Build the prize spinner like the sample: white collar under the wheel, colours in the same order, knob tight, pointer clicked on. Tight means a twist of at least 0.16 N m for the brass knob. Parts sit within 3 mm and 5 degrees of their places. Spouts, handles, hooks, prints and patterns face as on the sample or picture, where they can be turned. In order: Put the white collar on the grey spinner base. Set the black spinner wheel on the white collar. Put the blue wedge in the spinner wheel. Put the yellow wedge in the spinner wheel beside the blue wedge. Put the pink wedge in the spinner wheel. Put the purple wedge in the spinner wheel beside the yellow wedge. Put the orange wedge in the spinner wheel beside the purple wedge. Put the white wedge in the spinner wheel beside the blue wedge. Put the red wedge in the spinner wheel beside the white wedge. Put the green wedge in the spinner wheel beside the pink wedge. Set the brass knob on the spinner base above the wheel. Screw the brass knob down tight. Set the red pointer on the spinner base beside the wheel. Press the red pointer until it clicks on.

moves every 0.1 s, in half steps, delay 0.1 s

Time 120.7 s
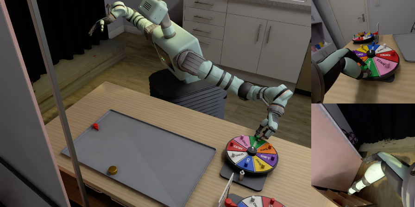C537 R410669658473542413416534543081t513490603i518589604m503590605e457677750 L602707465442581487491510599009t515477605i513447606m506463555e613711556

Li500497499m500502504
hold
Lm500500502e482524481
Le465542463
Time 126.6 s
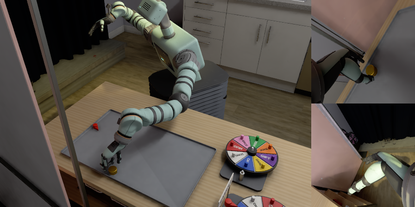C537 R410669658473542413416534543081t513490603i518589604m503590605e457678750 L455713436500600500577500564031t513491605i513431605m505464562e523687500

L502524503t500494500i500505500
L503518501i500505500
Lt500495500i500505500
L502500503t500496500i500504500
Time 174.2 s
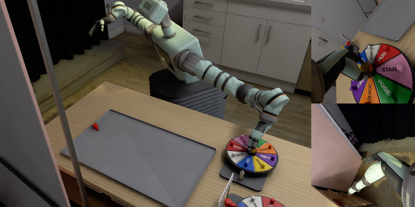C537 R410669658473542413416534543081t513490603i518589604m503590605e457677750 L591704448500600500569500573016t513480604i513441605m506462552e602694526

L499494503500522500500
hold
hold
L501494504500500500500
hold
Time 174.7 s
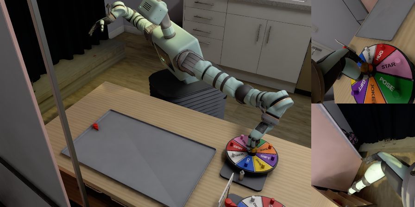C537 R410669658473542413416534543081t513490603i518589604m503590605e457678750 L591704448500600500576500566016t513480604i512441605m506462552e601693524

Lt501486496i502513497
L499494503500498500500t501495499i501504499
L499494503500496500500t500501500i500499500
L501494504500494500500t500501500
L501496504500488500500t500501500i500498500
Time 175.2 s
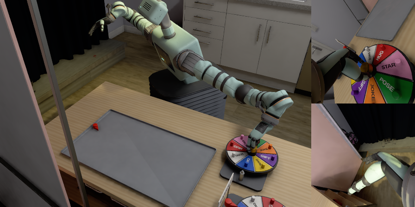C537 R410669658473542413416534543081t513490603i518589604m503590605e457678750 L591704448500600500574500567019t513482605i512439605m506462552e601694525

L501496502500458500500t500502500i500498500
L501496502502424499500t500504500i500496500
Re500498500 L502496503500410500500i500498500e525514536
L502498503498408501500m500501504
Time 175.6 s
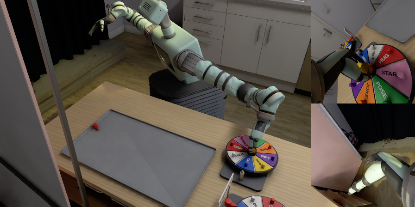C537 R410669658473542413416534543081t513490603i518589604m503590605e457678750 L591703448501600501534499594023t513485604i512436605m506462552e606696531

L501498502498408501500m500500505e517486518
L499498503500410500500i500499500m500500505
L498496501500410500500m500500505
L501496502500408500500t500497500i500503500m500501506
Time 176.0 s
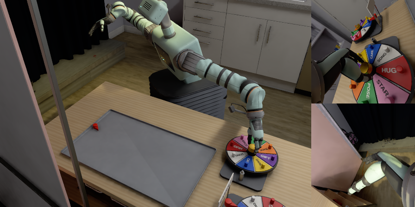C537 R410669658473542413416534543081t513490603i518589604m503590605e457678750 L591704448500600501474499597024t513486604i512436605m506462557e608693534

L501496502500408500500t500495500i500505500e484436472
L501496502498412501500t500495500
L500496500498446501500t500495500i500502500
L501496502500482500500t500496500i500499500
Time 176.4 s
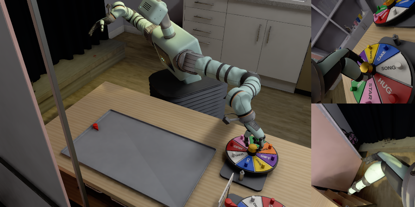C537 R409669658473542413416534543081t513490603i518589604m503590605e457678750 L591704448500600500420500560018t513482605i512439605m506464563e605677528

L502496503t500496500
L502496503500502500500t500497499i501504499
L501496502498516501500t501490498i502512498m500500498
L501496502498532501500t501484495i502518495m500500497
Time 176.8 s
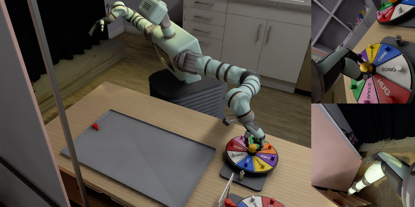C537 R410669658473542413416534543081t513490603i518589604m503590605e457678750 L591704449500600500422500563016t513480604i513439605m506463562e605678528

L501496502500538500500t501482494i502519495
L501496502500540500500t501481494m500500497
L501496502500540500500m500500497
L500496500500540500500
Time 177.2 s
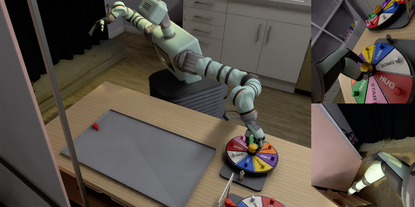C537 R410669658473542413416534543081t513490603i518589604m503590605e457678750 L591704449501600501444500583014t515479604i512440605m506463559e608685531

L500496500498540501500t499482495m500500497
L501496502499536503500
L500496500501522502500
L498496501500508500500t496482495i503518495m500500498
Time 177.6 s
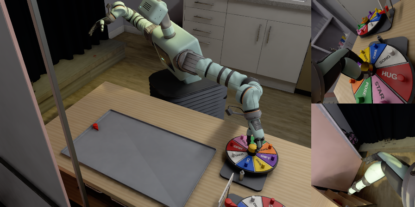C537 R410669658473542413416534543081t513490603i518589604m503590605e457678750 L591704448500600501465499594014t517479604i512441605m506463556e609690533

hold
hold
L498496501500518500500t495482495m500499498
L498496501500534500500
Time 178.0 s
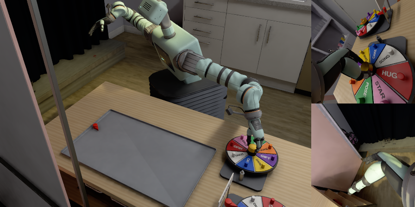C537 R410669658473542413416534543081t513490603i518589604m503590605e457678750 L591704449501600500468500595014t517479604i512440605m506463554e609690533

L500496500499540503500
L498496501499542503500t494483494
L498496501500540500500e491522494
L498496501500538500500
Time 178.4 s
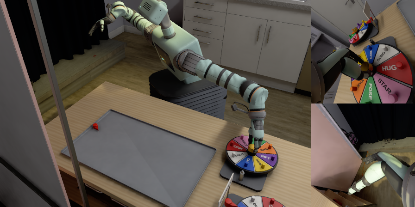C537 R410669658473542413416534543081t513490603i518589604m503590605e457678750 L591704448500600500500500600015t517479604i512440605m506462553e608695533

L498496501500526500500
Lt491483494i504520494
hold
hold
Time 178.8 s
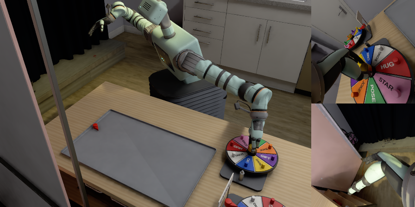C537 R409669658473542413416534543081t513490603i518589604m503590605e457678750 L590704448501600500511500599014t515479604i513442605m506462553e607696533

L507496503501516502500i502517495
L507496503501532502500
L506496501500540500500
L506496501500540500500
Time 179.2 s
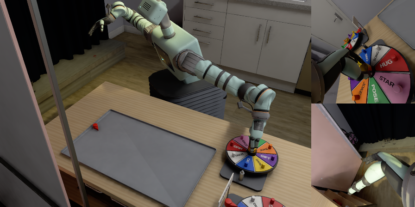C537 R409669658473542413416534543081t513490603i518589604m503590605e457678750 L590704448500600500526500597014t517479604i513442605m506462553e607697532

L508496502500540500500t491483495
L508496502500538500500
L507496500502524499500t487484495i503517495
hold
